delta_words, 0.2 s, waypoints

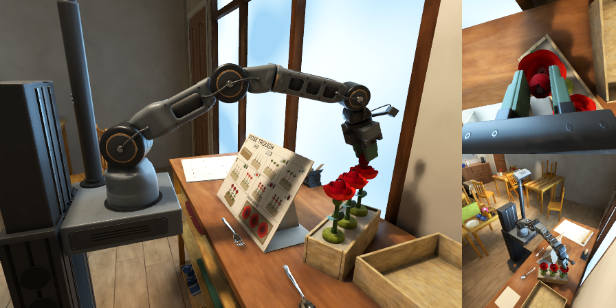R 405 227 769, 40 91 13, 30 0 -95, 28. Base. Camera 500, 0 28 96, 100 0 0

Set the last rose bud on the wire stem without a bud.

R right 3 down 5 tipaway 0 close 28 B500500500
